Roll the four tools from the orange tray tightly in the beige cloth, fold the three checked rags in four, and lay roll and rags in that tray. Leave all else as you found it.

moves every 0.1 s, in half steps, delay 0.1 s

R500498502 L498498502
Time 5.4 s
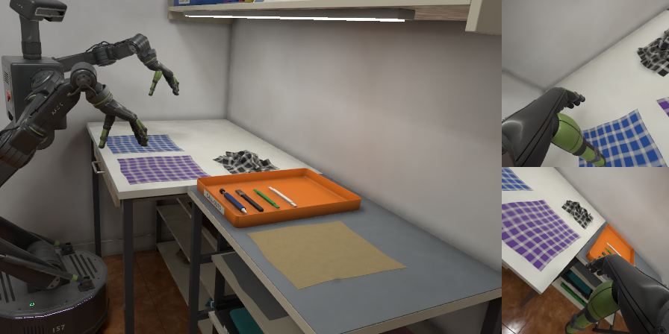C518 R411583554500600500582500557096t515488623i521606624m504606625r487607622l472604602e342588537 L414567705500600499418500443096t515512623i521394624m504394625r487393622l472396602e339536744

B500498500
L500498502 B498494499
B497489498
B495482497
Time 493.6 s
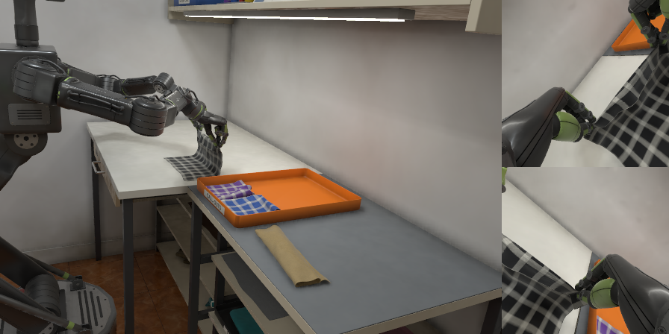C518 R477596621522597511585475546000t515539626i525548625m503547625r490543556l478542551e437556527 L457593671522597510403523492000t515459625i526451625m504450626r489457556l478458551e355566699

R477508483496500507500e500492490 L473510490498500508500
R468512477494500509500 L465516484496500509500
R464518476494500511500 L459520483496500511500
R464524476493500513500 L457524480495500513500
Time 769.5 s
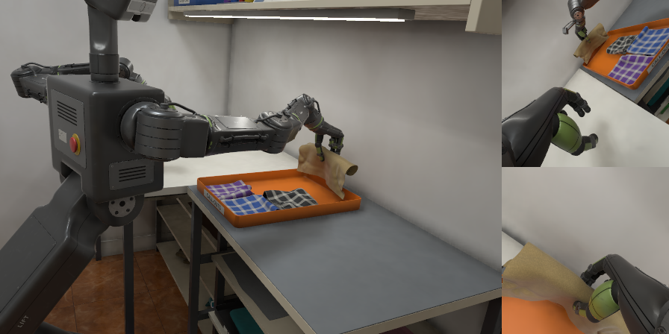C518 R572596599516598507588483544027t515519624i524560626m507561626r490543556l478542551e519557511 L431579606512598512402514485040t515481624i524426625m507426626r490460566l479461560e328549593

hold
hold
R502504498
R504514499
R506528499502500498500
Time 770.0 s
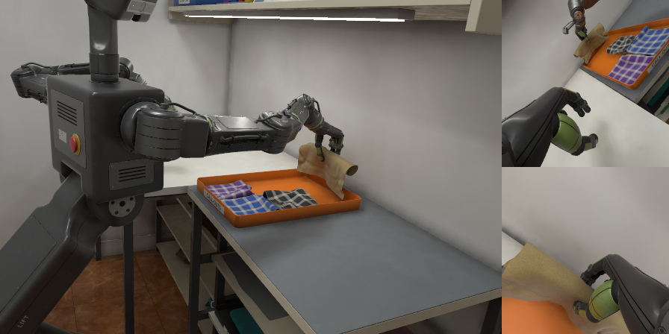C518 R573597599516598507588483544027t515519624i524560626m507561626r490543556l478542551e518558511 L431579606512598512402514485040t515481624i524426625m507426626r490460566l479461560e328549593

R507538497
R499540494500500500500
R488532491498500502500
R480530488497500503500
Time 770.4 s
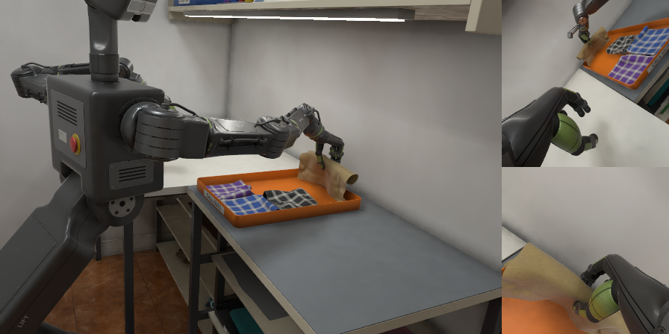C518 R573604599516598508588482544027t515519624i524560626m507561626r490543556l478542551e518561511 L432579606512598512402514485040t515481624i524426625m507426626r490460566l479461560e328549593

R476528487499500506500
R474528486498500508500
R475524484496500507500
R474526486496500507500
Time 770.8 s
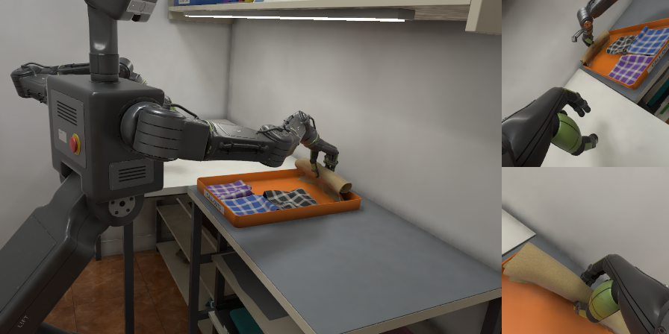C518 R568610597512599506588486544027t515519624i524560626m507561626r490543556l478542551e519566508 L431579606512598512402514485040t515481624i524426625m507426626r490460566l479461560e328549593

R478526487496500507500
R482526488496500509500
R488524491496500507500
R491520494497500505500
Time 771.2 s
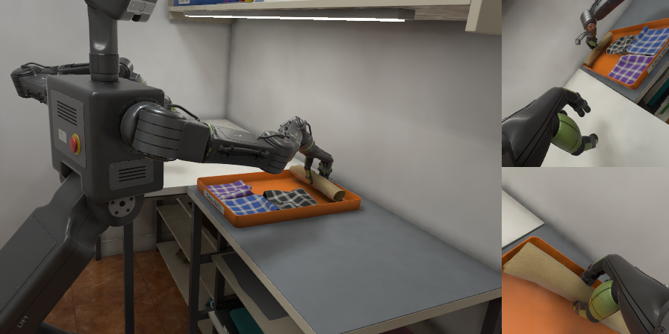C518 R563617594507600503589493545027t515519624i524560626m507561626r490543556l478542551e520569506 L431579606512598512402514485040t515481624i524426625m507426626r490460566l479461560e328549593

R495514497499500504500
R498508498499500504500
R501504496
hold
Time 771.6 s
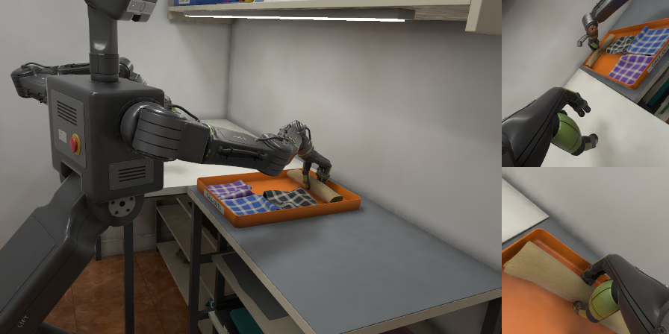C518 R562621594503600501589497545027t515519624i524560626m507561626r490543556l478542551e519570507 L431579606512598512402514485040t515481624i524426625m507426626r490460566l479461560e328549593

R498498498
hold
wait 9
Rt501513498i499496498m499497498r500500501l500500501
R498498498500500498500t500501500i500510500m499510500r500500503l501498503
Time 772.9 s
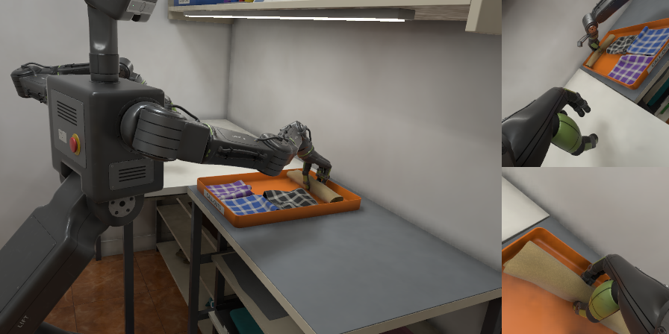C518 R562621594503600501589497545027t515519624i524560626m507561626r490543556l478542551e519571507 L431579606512598512402514485040t515481624i524426625m507426626r490460566l479461560e328549593

Rt500490500i500523500m499522500r500498509l500499505
R499496496502500498500t500485500i499521500l500498504
Rt500485500i499519499m500518500
R499498496500500498500t500492500m500509499l500500502
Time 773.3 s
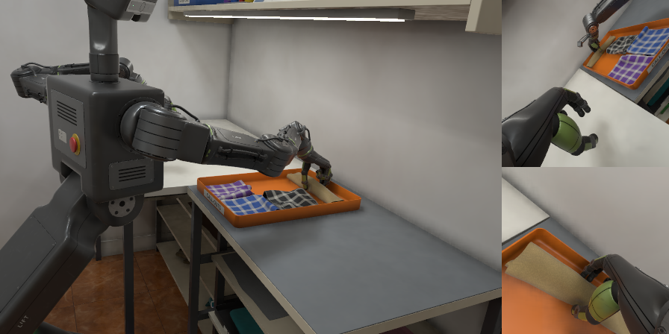C518 R562621594504600502589495545057t515510625i524581626m506581626r490541564l478540556e519571506 L431579606512598512402514485040t515481624i524426625m507426626r490460566l479461560e328549593

R498498498500500498500t500498500i500505499r500499501l501500502
R499496496501500496500m500504500
Rm500504500l500500502
Rl500500501
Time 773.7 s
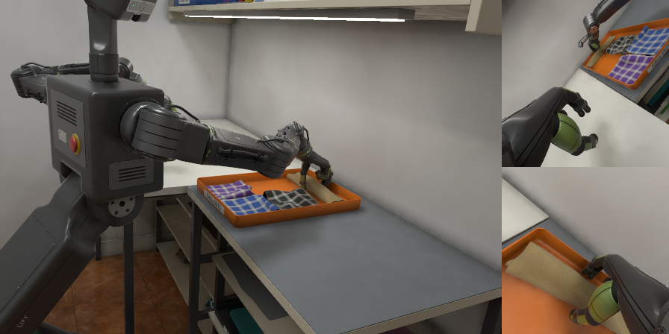C518 R562620593506600503589493545067t515505624i523588625m506587625r490540566l479540558e520572505 L431579606512598512402514485040t515481624i524426625m507426626r490460566l479461560e328549593

hold
R498498498502500498500m500503500l501499501
Rm501504500
R500496498
R500496498
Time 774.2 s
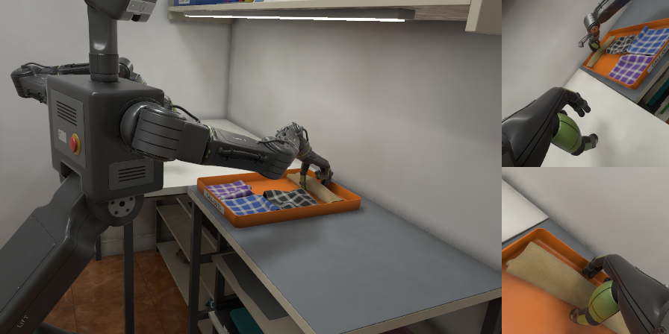C518 R561621593507600504589492545067t515506624i523588625m506588625r490540566l479539559e520572504 L431579606512598512402514485040t515481624i524426625m507426626r490460566l479461560e328549593

hold
hold
R498496498500500498500
Rm500503500
hold
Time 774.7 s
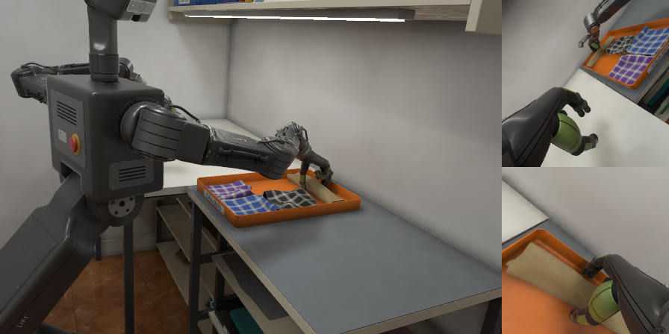C518 R561620594508600504589491545068t515506624i523588625m507589625r490540566l479539560e520572504 L431579606512598512402514485040t515481624i524426625m507426626r490460566l479461560e328549593

R501492496e504488499
R499486496e505488497
R498474498500500498500m499500500
R497468497m499498500
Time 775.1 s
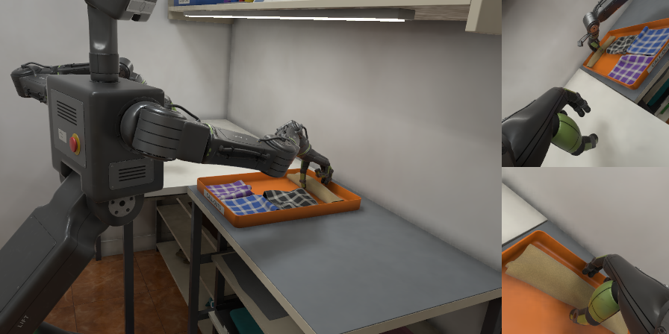C518 R561618593508600504589491545069t515506624i523588625m507591625r490540566l479539560e521571504 L432579606512598512402514485040t515481624i524426625m507426626r490460566l479461560e328549593

R497460495502500498500m500498500
R493458492
R486454487502500498500
R478450481501498496500
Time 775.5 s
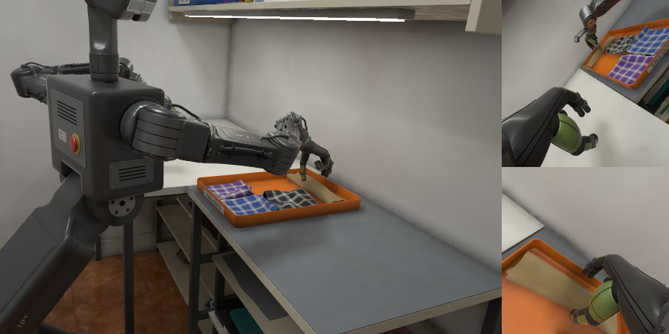C518 R560610593509599505589489544068t515506624i523588625m506589625r490540566l479539560e523568502 L431579606512598512402514485040t515481624i524426625m507426626r490460566l479461560e328548593

R471446473501498496500
R469446471
R474458476500498498500e515486477
R483470484e511484488
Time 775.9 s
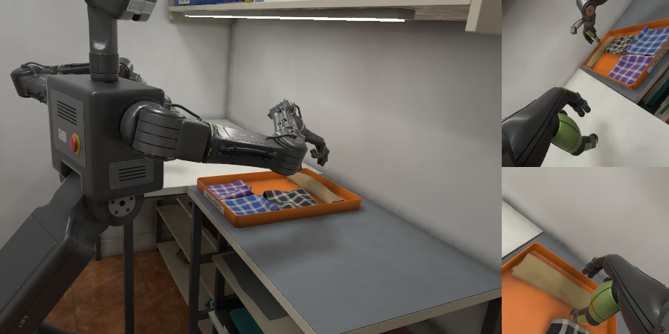C518 R555599588512599506588487545068t515506624i523588625m507589625r490540566l479539560e527566497 L431579606512598512402514485040t515481624i524426625m507426626r490460566l479461560e328548593

R492484490
R497494497500500500500
hold
hold
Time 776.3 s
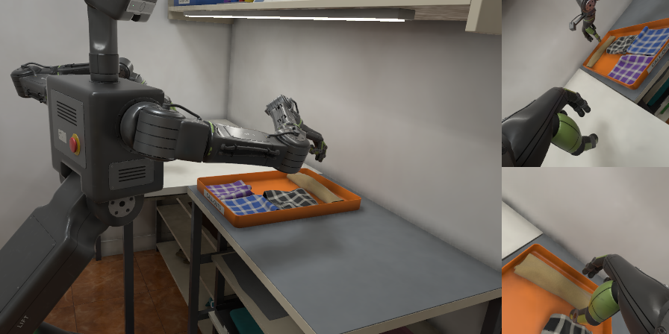C518 R553597586513599506588486546068t515506625i523588625m507589625r490540566l479539560e528564495 L431579606512598512402514485040t515481624i524426625m507426626r490460566l479461560e328549593

R497496485t500494500i500506500m500505500
R496494471t500489500i500511500m500510500
R495490448502502500500
R492486431502504500500
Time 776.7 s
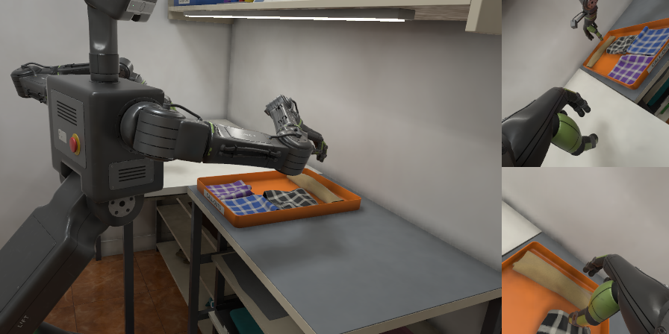C518 R552595581513599506588486545086t515496625i523598625m507597626r490540566l479539560e531565490 L431579606512598512402514485040t515481624i524426625m507426626r490460566l479461560e328549593

R491484418500504502500
R488482414500504502500
R488484414500504502500
R488484414500504502500
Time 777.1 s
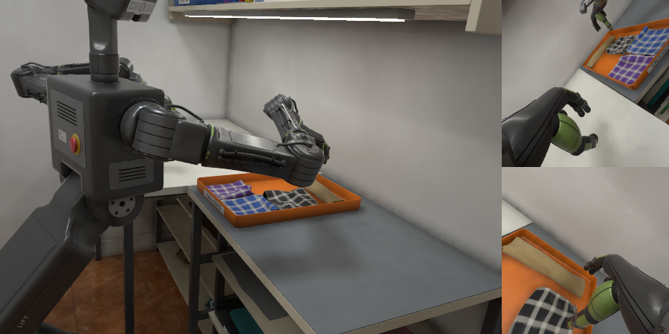C518 R551592563513599507589486542089t515495624i523599625m507599625r490540566l479539560e535567475 L431579606513598512402514485040t515481624i524426625m507426626r490460566l479461560e328549593

R488482412500504502500e514490427
R489482410500504502500
R490482412500504500500
R490482412500504500500
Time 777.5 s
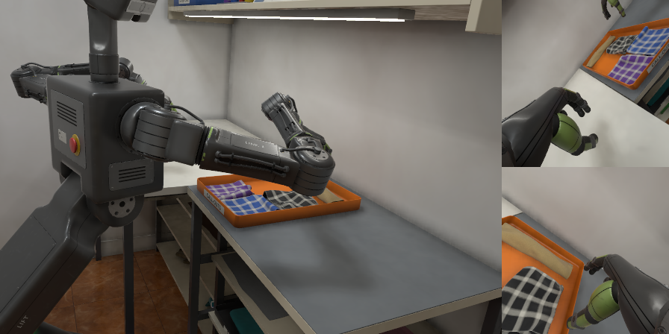C518 R549588545513599507591485540089t515495624i523599625m507599625r490540566l479539560e537565459 L431579606512598512402514485040t515481624i524426625m507426626r490460566l479461560e328549593

R488482412500504502500
R490482414500504502500
R490482414500504502500
R490484414500504502500
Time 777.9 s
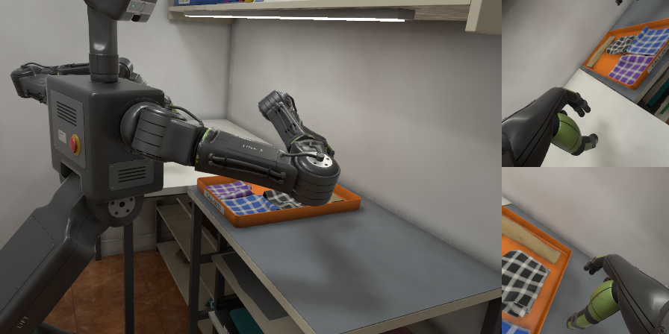C518 R547585528513599506592486538089t515495624i523599625m507599625r490540566l479539560e537564446 L431579606513598512402514485040t515481624i524426625m507426626r490460566l479461560e328549593

R489484418
R490484424500504500500
R494488443
R495492464500502502500
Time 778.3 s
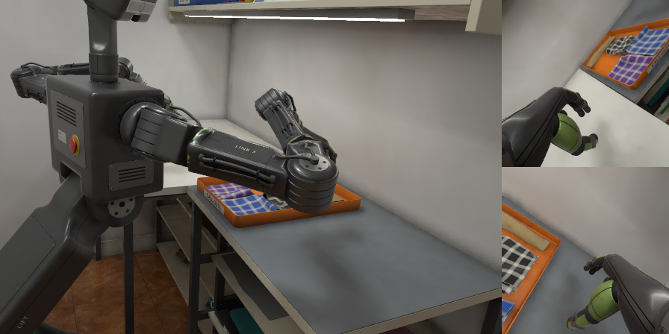C518 R545582510513599506593485535089t515495624i523599625m507599625r490540566l479539560e532559426 L431579606513598512402514485040t515481624i524426625m507426626r490460566l479461560e328549593

R499496485
R501498496
hold
R500498500
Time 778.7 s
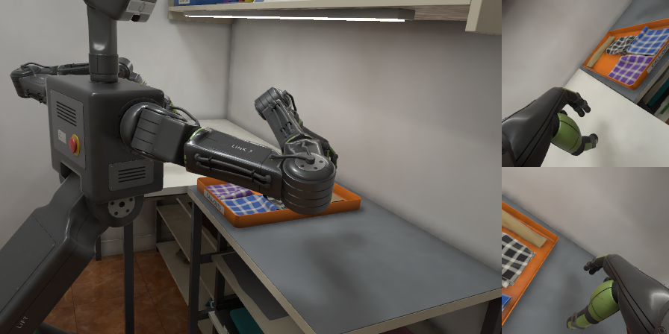C518 R544582508512599506593486535089t515495624i523599625m507599625r490540566l479539560e531559424 L431579606512598512402514485040t515481624i524426625m507426626r490460566l479461560e328549593

hold
hold
hold
hold
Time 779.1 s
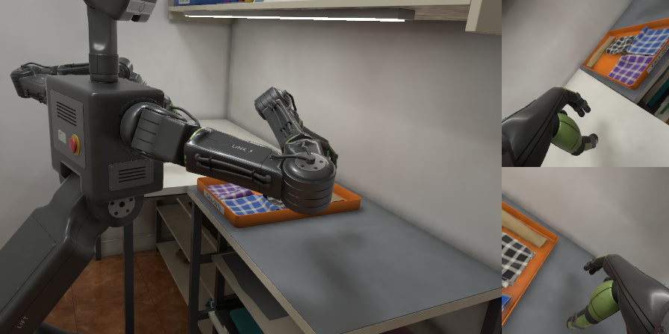C518 R544582508512599506593486535089t515495624i523599625m507599625r490540566l479539560e531559424 L431579606512598512402514485040t515481624i524426625m507426626r490460566l479461560e328549593

hold
hold
hold
hold
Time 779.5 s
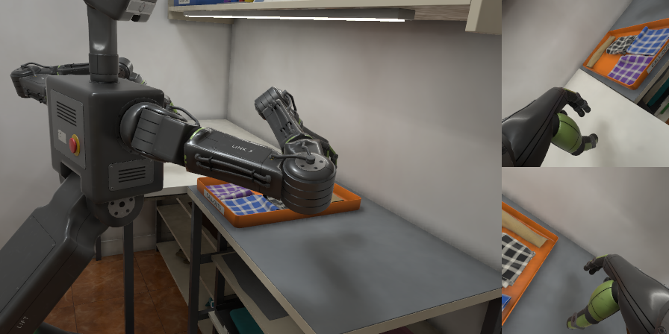C518 R544582508513599506593486535089t515495624i523599625m507599625r490540566l479539560e531559424 L431579606512598512402514485040t515481624i524426625m507426626r490460566l479461560e328549593

done
